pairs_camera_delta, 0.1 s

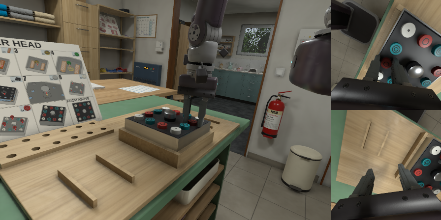R 100 -81 686, -10 95 28, -2 28 -96, 60. L 77 29 521, -8 96 28, -95 -16 28, 30. Base. Camera 262, 9 -95 -28

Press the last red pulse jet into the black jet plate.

R: position x=+0 y=+0 z=+0 rotation rx=+0.0 ry=+0.0 rz=-0.1 | L: position x=+0 y=-13 z=-4
